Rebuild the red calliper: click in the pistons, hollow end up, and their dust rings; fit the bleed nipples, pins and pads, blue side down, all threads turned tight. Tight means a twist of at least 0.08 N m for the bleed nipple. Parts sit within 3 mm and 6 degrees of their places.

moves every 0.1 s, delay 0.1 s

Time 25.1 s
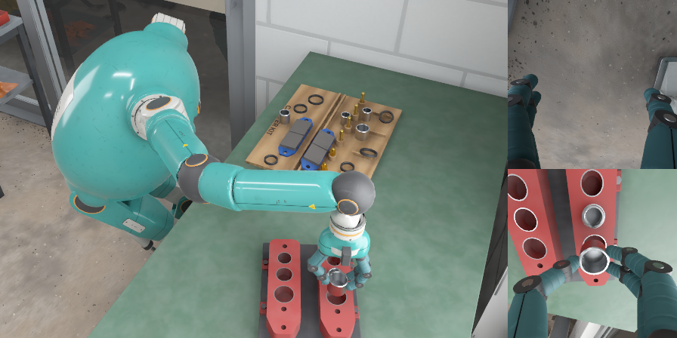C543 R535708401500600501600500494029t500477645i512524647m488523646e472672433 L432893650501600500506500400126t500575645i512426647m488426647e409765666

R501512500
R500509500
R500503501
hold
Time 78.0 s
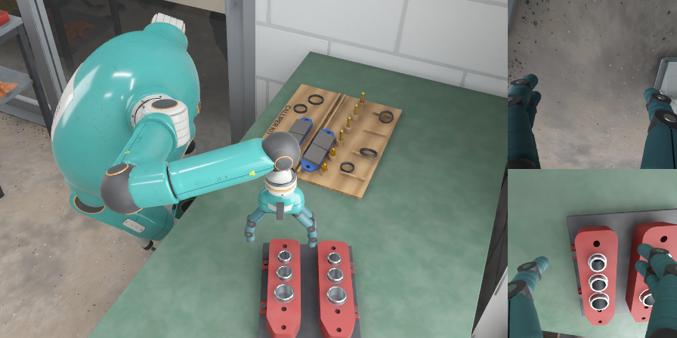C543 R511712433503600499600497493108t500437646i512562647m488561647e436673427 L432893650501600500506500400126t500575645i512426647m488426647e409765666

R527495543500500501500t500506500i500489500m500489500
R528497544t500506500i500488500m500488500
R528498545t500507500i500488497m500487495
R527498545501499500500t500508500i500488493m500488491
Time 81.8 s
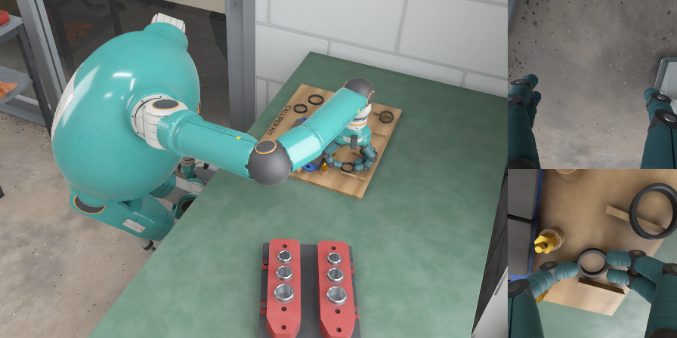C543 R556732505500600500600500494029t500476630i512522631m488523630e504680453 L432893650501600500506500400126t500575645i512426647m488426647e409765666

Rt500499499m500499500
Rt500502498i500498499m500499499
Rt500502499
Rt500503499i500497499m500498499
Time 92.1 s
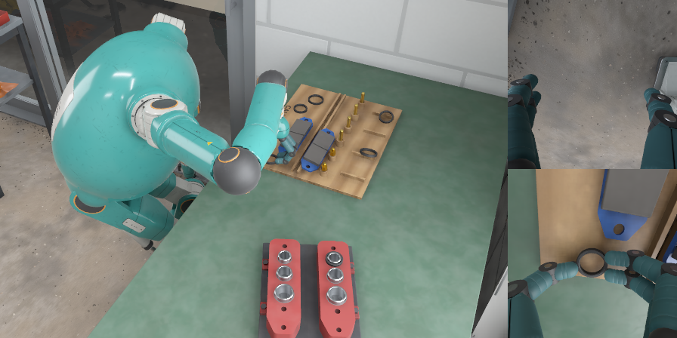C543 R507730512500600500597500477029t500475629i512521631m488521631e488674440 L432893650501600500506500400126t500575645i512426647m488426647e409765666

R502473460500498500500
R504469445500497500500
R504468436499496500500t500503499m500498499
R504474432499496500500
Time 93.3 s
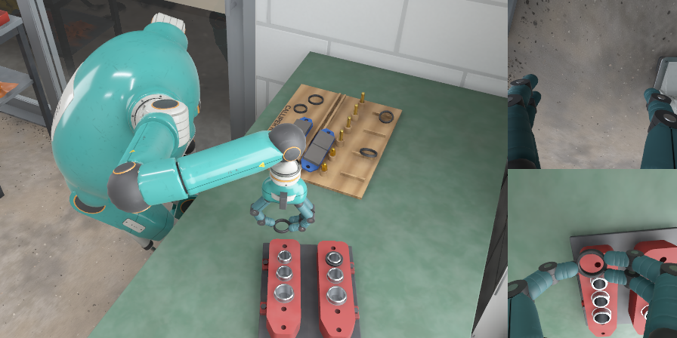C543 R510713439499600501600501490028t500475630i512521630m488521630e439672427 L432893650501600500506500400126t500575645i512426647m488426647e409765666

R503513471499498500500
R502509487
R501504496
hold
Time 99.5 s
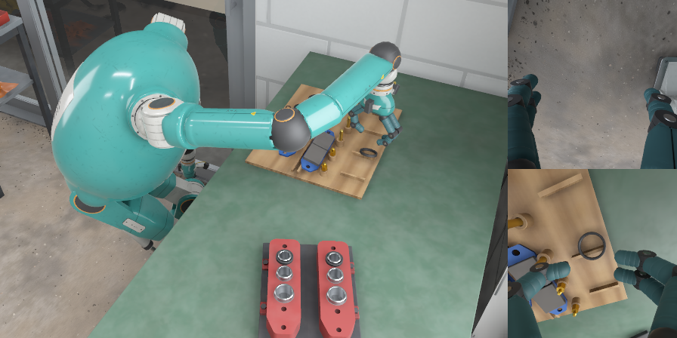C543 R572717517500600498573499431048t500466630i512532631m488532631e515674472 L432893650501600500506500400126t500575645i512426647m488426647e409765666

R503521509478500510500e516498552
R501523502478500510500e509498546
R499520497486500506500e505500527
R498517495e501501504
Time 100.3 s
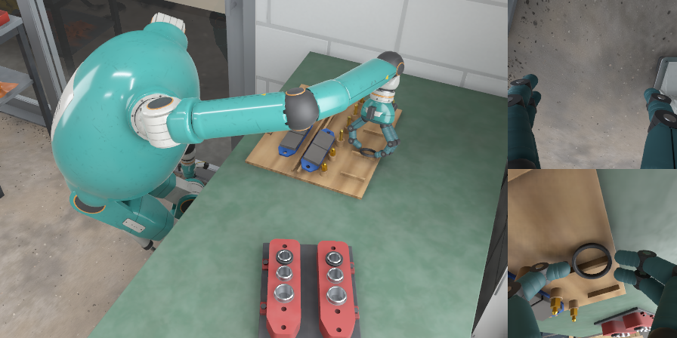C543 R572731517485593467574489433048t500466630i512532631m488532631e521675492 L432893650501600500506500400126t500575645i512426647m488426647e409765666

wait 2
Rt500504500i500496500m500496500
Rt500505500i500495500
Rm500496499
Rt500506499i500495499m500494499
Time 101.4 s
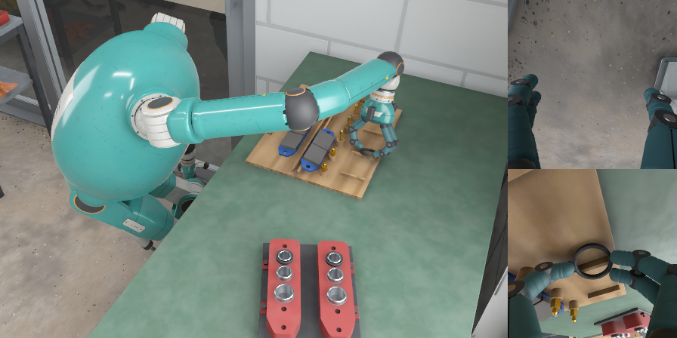C543 R572731517485593467574489433039t500471629i512527631m488527631e521675491 L432893650501600500506500400126t500575645i512426647m488426647e409765666

hold
hold
R500493500
R499485498
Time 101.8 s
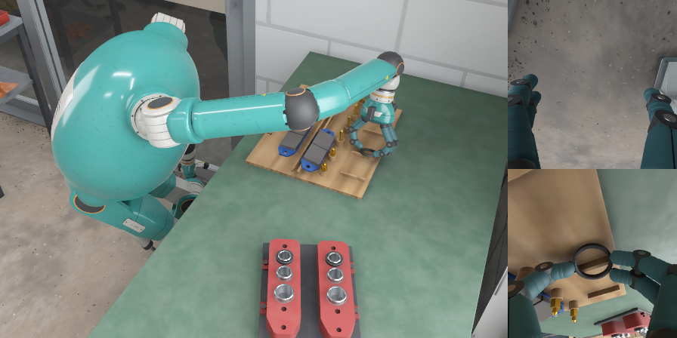C543 R572730517485593467574489433038t500471630i512527631m488527631e521675491 L432893650501600500506500400126t500575645i512426647m488426647e409765666

R497477491501499500500e494483493
R494472480502497500500e489476482
R489469463503494500500e482471466
R485470448504491501500e476476452
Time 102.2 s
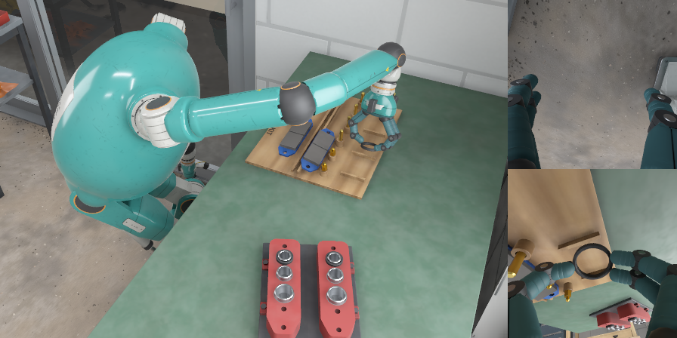C543 R570720512486594469576490436038t500471630i512527631m488527631e519669488 L432893650501600500506500400126t500575645i512426647m488426647e409765666

R482479439505490502500e472486445
R481490436506489502500
R481496436506489501500
R481497436506489501500
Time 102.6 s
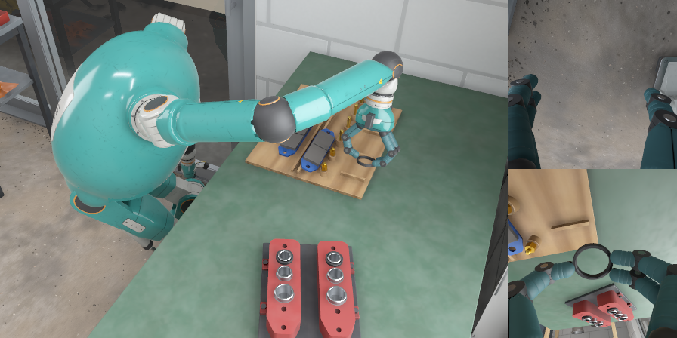C543 R562712486489596475585496448038t500471630i512527631m488527631e507662465 L432893650501600500506500400126t500575645i512426647m488426647e409765666

R481498435505490501500
R481498436505490500500e462506462
R481499436506489500500e462506467
R480500436506489500500
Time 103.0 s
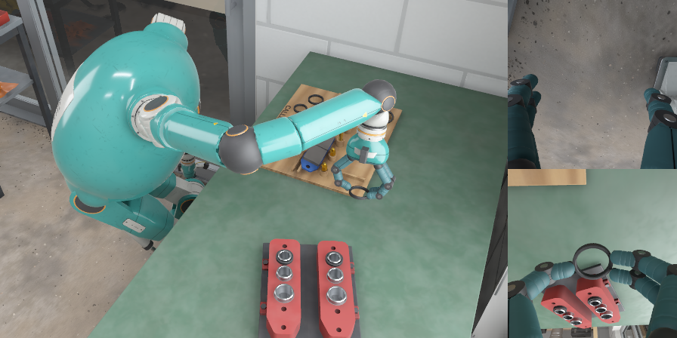C543 R553712458493598482592500461038t500471630i512527631m488527631e491665446 L432893650501600500506500400126t500575645i512426647m488426647e409765666

R481502435506489499500
R481504435505489499500
R481505436505490500500
R481505437506490499500
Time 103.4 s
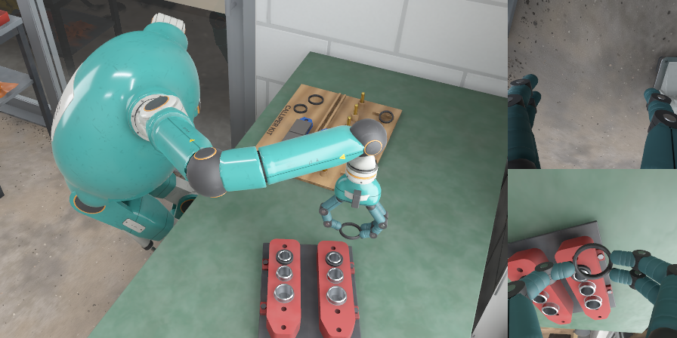C543 R545713431496599490597501477038t500471630i512527631m488527631e476670435 L432893650501600500506500400126t500575645i512426647m488426647e409765666

R481505438506490499500
R482506442505490498500
R487509457503492499500
R492511473502495499500
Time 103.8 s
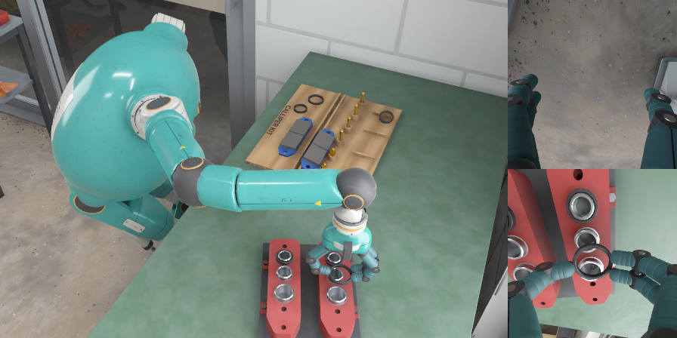C543 R537715406500600499600500490038t500471630i512527631m488527631e469673431 L432893650501600500506500400126t500575645i512426647m488426647e409765666

R497508487
hold
hold
hold
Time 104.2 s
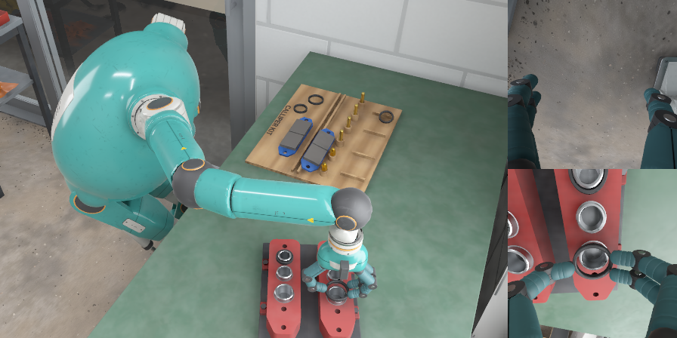C543 R536718401500600500600500493038t500471630i512527631m488527631e469673431 L432893650501600500506500400126t500575645i512426647m488426647e409765666

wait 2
R501501500
R501503500
R501505501
R500505501
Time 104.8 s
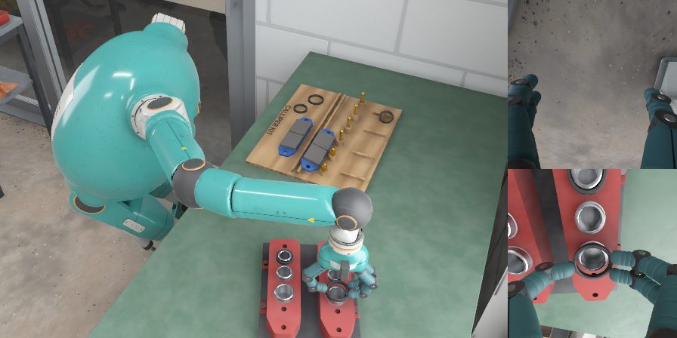C543 R536718401500600500600500493038t500471630i512527631m488527631e469673431 L432893650501600500506500400126t500575645i512426647m488426647e409765666

R500505500
R500505500
hold
hold
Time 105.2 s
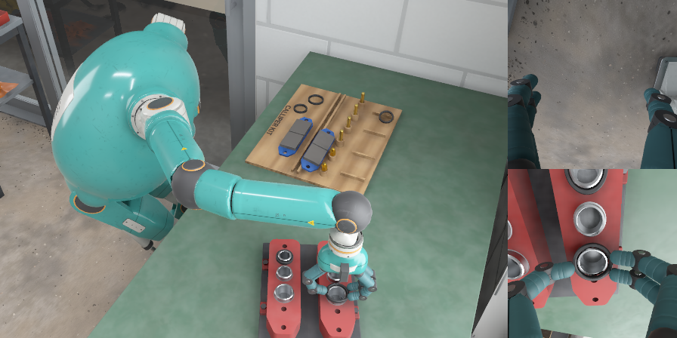C543 R536720401500600500600500493038t500471630i512527631m488527631e468674431 L432893650501600500506500400126t500575645i512426647m488426647e409765666

hold
R500501500t500501499i500499499m500499499
R500502500t500501500i500499500m500499500
Rt500498500i500502500m500502500
R501503500t500497500i500503500m500503500
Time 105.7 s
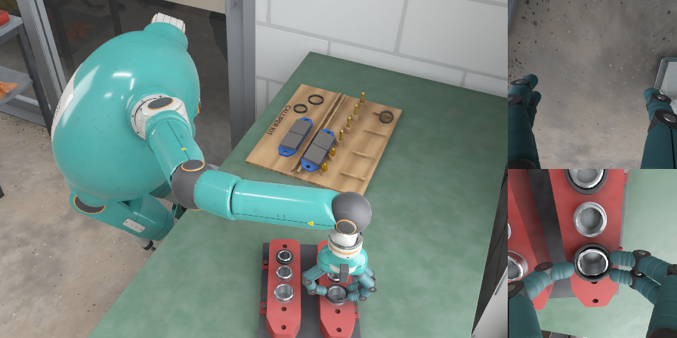C543 R536721401500600500600500493039t500471630i512527631m488527630e468674431 L432893650501600500506500400126t500575645i512426647m488426647e409765666

Rt500496500i500504500m500504500
R500502500500500501500i500503500
Rm500502500
hold
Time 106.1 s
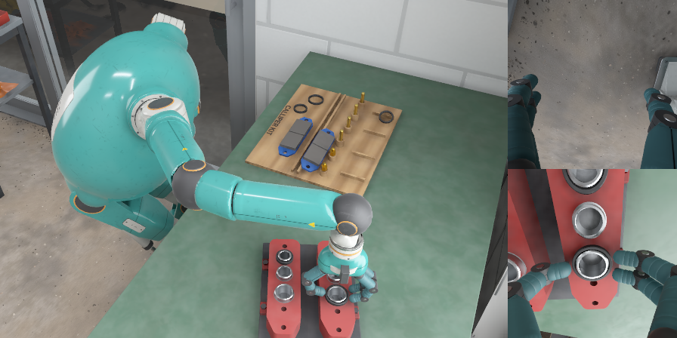C543 R536722401500600500600500493046t500467629i512531631m488530631e469674431 L432893650501600500506500400126t500575645i512426647m488426647e409765666

hold
Rt500504500i500495500m500495500
hold
Ri500495500m500495500
Rt500505500i500495500m500495500
Rt500501500i500495500m500499500
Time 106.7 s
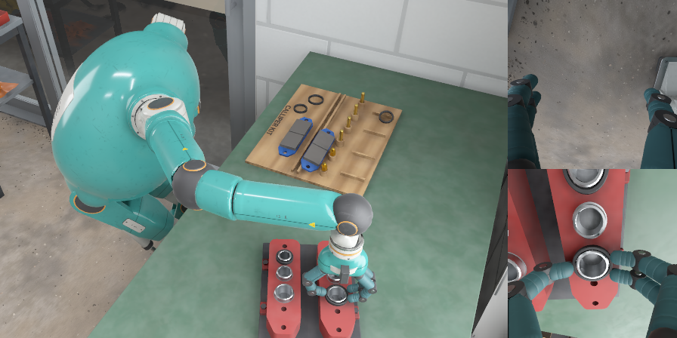C543 R536722401500600500600500493039t500470630i512527631m488527631e469674431 L432893650501600500506500400126t500575645i512426647m488426647e409765666

R500500500t500502499i500498499m500498499
Rt500504498i500497498m500497498
hold
Rt500506498i500496498m500496499
Ri500495498m500495499
Rt500507498
Ri500494498m500494498
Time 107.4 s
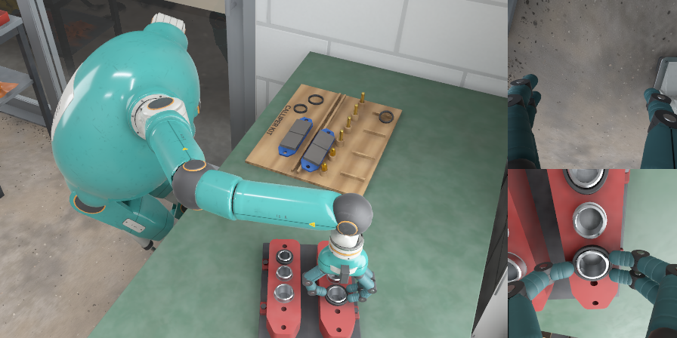C543 R536722401500600500600500493038t500471630i512526631m488526631e469674431 L432893650501600500506500400126t500575645i512426647m488426647e409765666

hold
R500500500500499500500t500508497i500493498m500493498
R500500500500498500500t500509497
R500503500t500509496m500492497
R500508500t500510496i500492497
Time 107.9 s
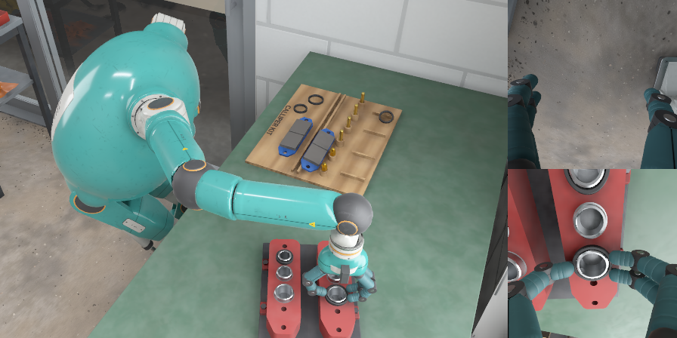C543 R536722401499600500600501494038t500471630i512526631m488526631e469674431 L432893650501600500506500400126t500575645i512426647m488426647e409765666

R500512500500502500500m500491497
R500516500
R500516499t500511497i500490497m500490497
hold
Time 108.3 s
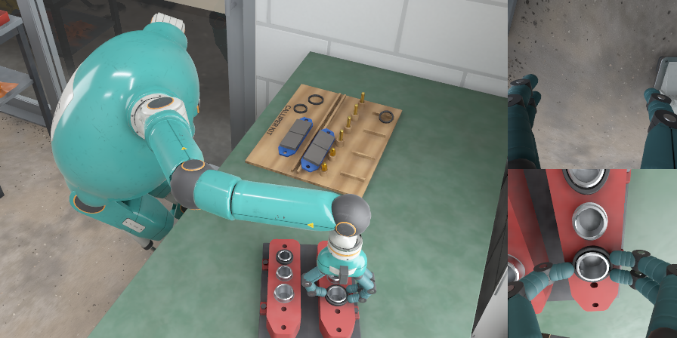C543 R536723401501600500600499493039t500471628i512527630m488527630e468674430 L432893650501600500506500400126t500575645i512426647m488426647e409765666

hold
R500510499t500509498i500492498m500491498
R500507499t500503500i500497500m500497500
R500504499t500499500i500501500m500501500
R500500500t500498500i500502500m500502500
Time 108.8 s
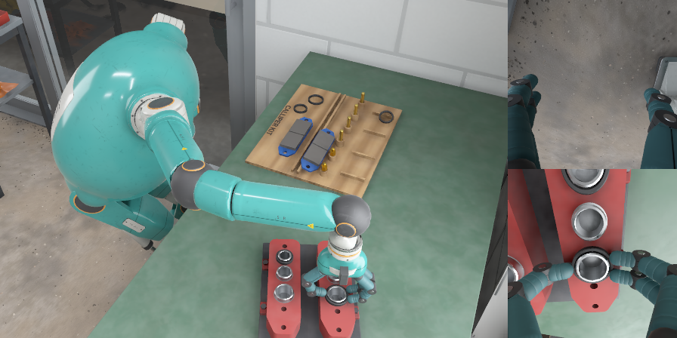C543 R536723401500600500600500493039t500470627i512526630m488527630e468674431 L432893650501600500506500400126t500575645i512426647m488426647e409765666

R500493500t500497501i500504500m500504500
R500486501
R499480505i500503501m500503501
R499479512t500499501i500502501
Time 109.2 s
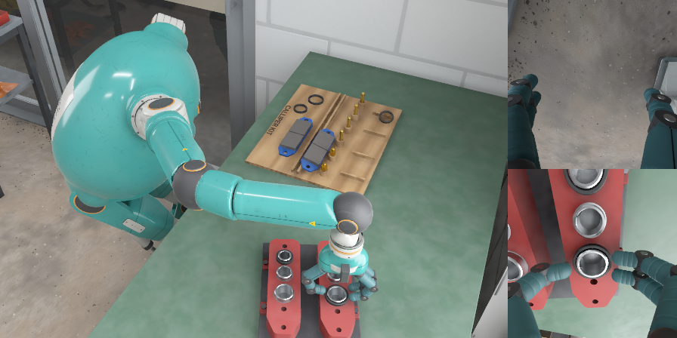C543 R536720401500600500600500493045t500468628i512529630m488530630e469674431 L432893650501600500506500400126t500575645i512426647m488426647e409765666

R499485528i500502501
R499492544501500500500t500500501
R498496557m500501500
R498496562
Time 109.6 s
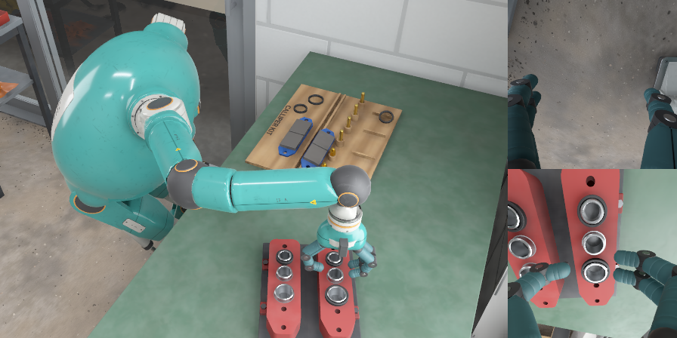C543 R536713413500600500600500494047t500467629i512532631m488531630e466673430 L432893650501600500506500400126t500575645i512426647m488426647e409765666

R498496564
R497497564
R497498565501500500500
R498498565
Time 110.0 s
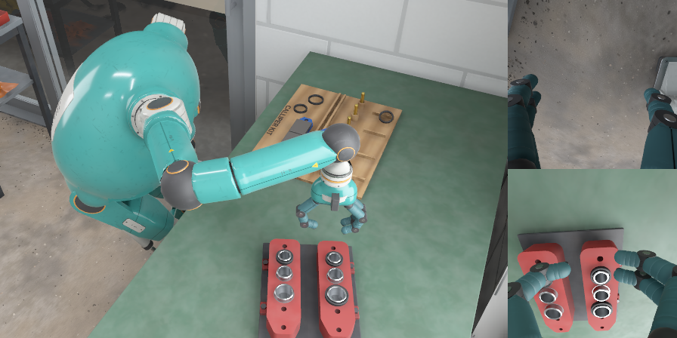C543 R535712439500600500600500494048t500467629i512532631m488532630e464673430 L432893650501600500506500400126t500575645i512426647m488426647e409765666

R498498565e516492508
R498498564e520489510
R498497564e523488513
R497500564e527488516
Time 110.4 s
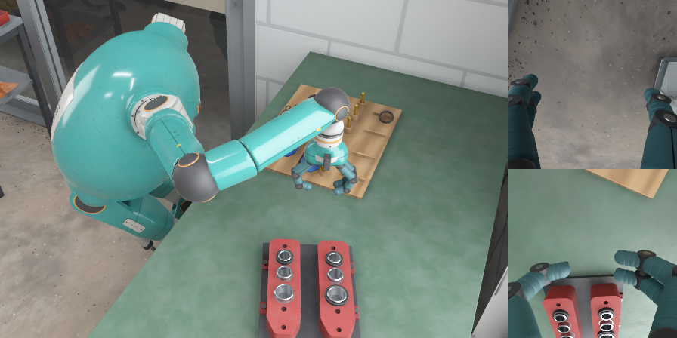C543 R534711467500600500600500494048t500467629i512532631m488532630e470670433 L432893650501600500506500400126t500575645i512426647m488426647e409765666

R497500564e529488519
R498500564e531486523
R498501564501499500500e533486528
R497501565e533486532
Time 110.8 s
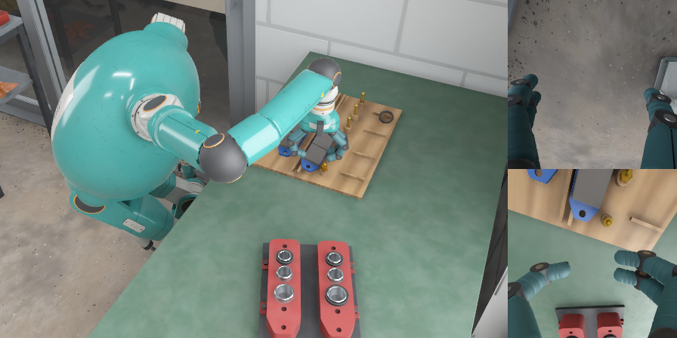C543 R533711495500600499600500494048t500467629i512532631m488532630e483664441 L432893650501600500506500400126t500575645i512426647m488426647e409765666

R497502564e533487536
R497502564e532487540
R498503564e530488544
R498503564
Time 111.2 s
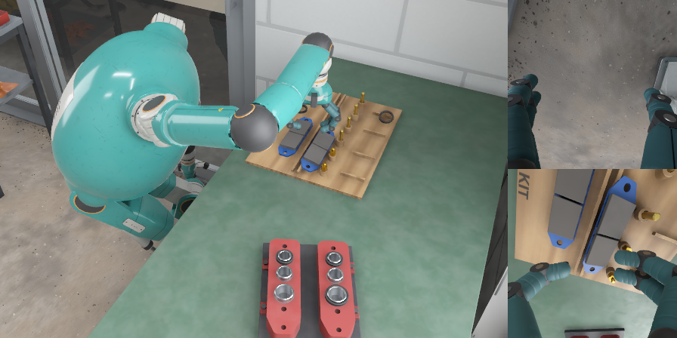C543 R532712522499600500600501494048t500467629i512532631m488532630e498658457 L432893650501600500506500400126t500575645i512426647m488426647e409765666

R497504563
R497504563
R497504562e517494554
R498505557e512495551
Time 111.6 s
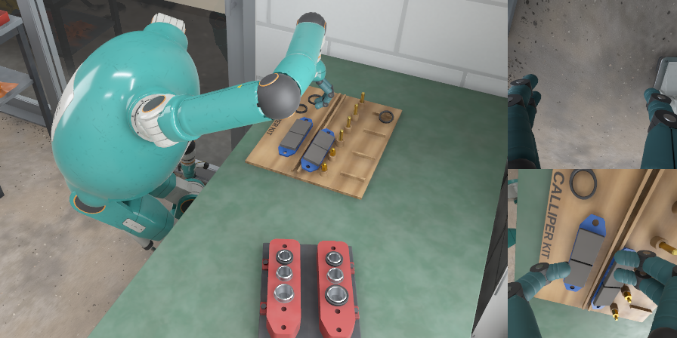C543 R531713550499600500600501494048t500467629i512532631m488532630e510655479 L432893650501600500506500400126t500575645i512426647m488426647e409765666

R498508542
R499511527501500499500
R500507512
hold
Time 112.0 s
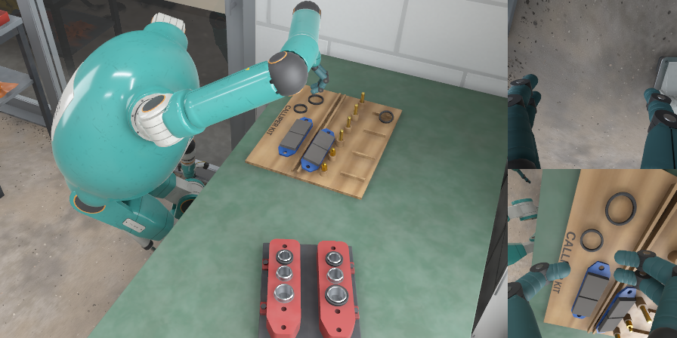C543 R530716569499600500600501494048t500467629i512532631m488532630e514655496 L432893650501600500506500400126t500575645i512426647m488426647e409765666

R500500500
hold
R500502500
R500509499
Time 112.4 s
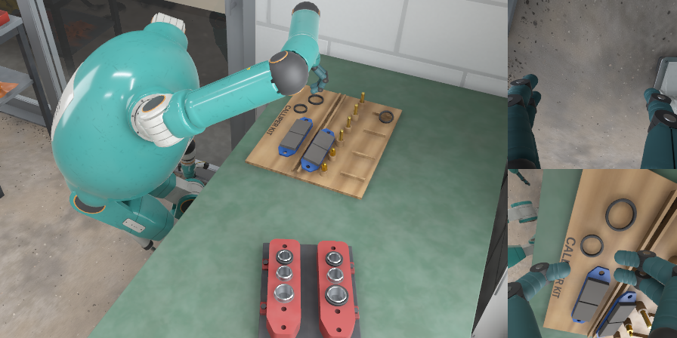C543 R530717570500600500600500494048t500467629i512532631m488532630e514655497 L432893650501600500506500400126t500575645i512426647m488426647e409765666

R499517499
R499523499
R500526500
R500524500
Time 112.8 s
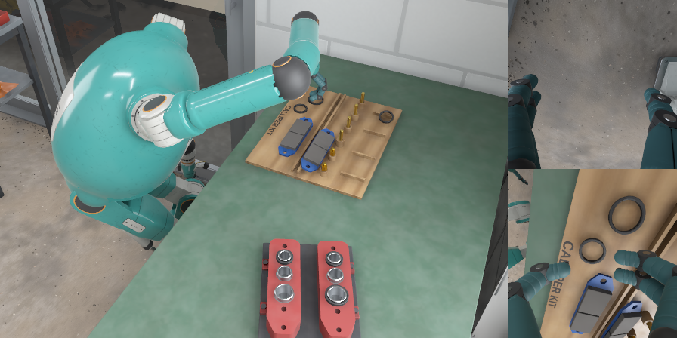C543 R530725569500600500600500494048t500467629i512532631m488532630e516658497 L432893650501600500506500400126t500575645i512426647m488426647e409765666

R500519500e502504502
R500513499e501502501
R500507500
hold
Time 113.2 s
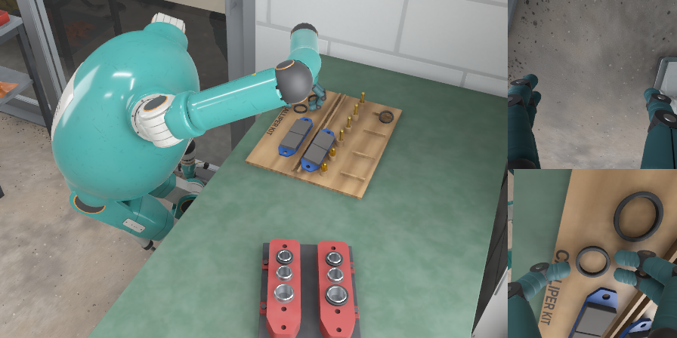C543 R530732569500600500600500494048t500467629i512532631m488532630e517660497 L432893650501600500506500400126t500575645i512426647m488426647e409765666

R500501500
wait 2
Rt500504500i500496500m500496500
Ri500495500m500495500
Ri500495500m500495500
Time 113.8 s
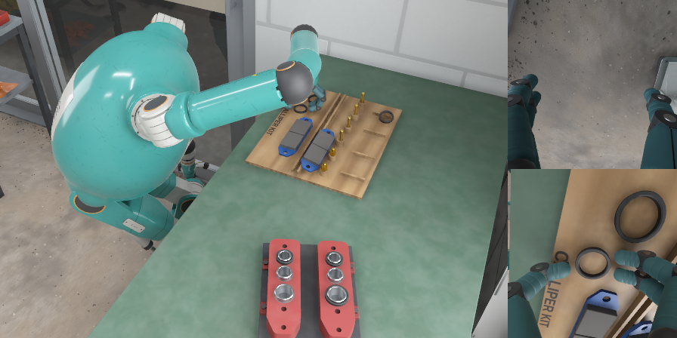C543 R530733569500600500600500494046t500468629i512531631m488531630e517661497 L432893650501600500506500400126t500575645i512426647m488426647e409765666

Rt500506500i500495500m500495500
Ri500495500m500495500
Ri500495500m500495500
Rt500499500i500498500m500495500
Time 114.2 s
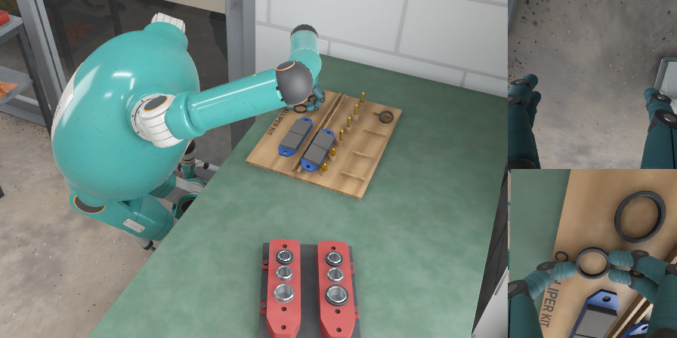C543 R530733569500600500600500494034t500474629i512525631m488525630e517661497 L432893650501600500506500400126t500575645i512426647m488426647e409765666

Ri500499499m500499499
Rt500501499i500498499m500499499
Rm500500499
Rt500503499i500498499m500499500
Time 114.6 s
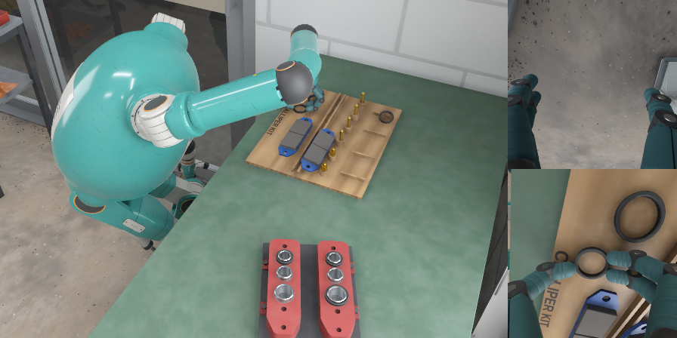C543 R530732569500600500600500494033t500473629i512523631m488523630e517661497 L432893650501600500506500400126t500575645i512426647m488426647e409765666

hold
Rm500498500
hold
Ri500497499
R500499500
R500493499
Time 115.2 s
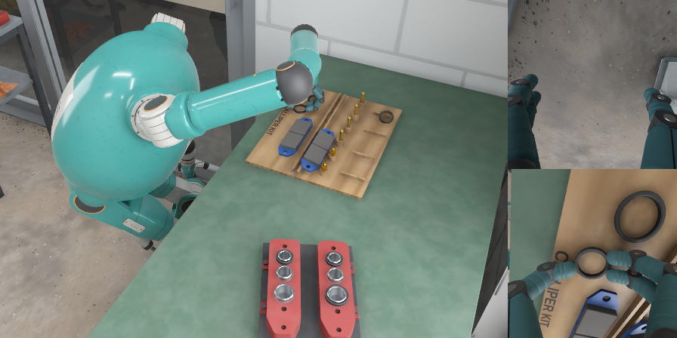C543 R530732569500600500600500494033t500474629i512523631m488523631e517661497 L432893650501600500506500400126t500575645i512426647m488426647e409765666

R500485497m500497499
R501478485
R502473471
R503468453
